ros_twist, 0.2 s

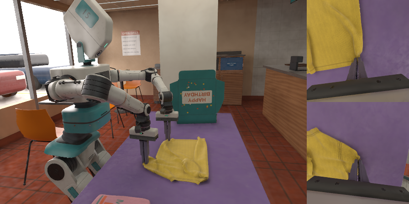R 400 -148 16, 0 0 -100, -99 17 0, 4. L 471 130 15, 0 0 -100, -100 0 0, 4. Base. Camera 644 -1042 529, -20 95 -23, 98 20 -4

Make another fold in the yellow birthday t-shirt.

right_twist: {linear: {x: -0.025, y: -0.017, z: 0.024}, angular: {x: 0.02, y: 0.00, z: 0.11}}
right_gripper: {position: 0.005}
left_twist: {linear: {x: -0.022, y: 0.011, z: 0.021}, angular: {x: 0.00, y: 0.00, z: 0.00}}
left_gripper: {position: 0.000}
cmd_vel: {linear: {x: 0.000, y: 0.000}, angular: {z: 0.00}}
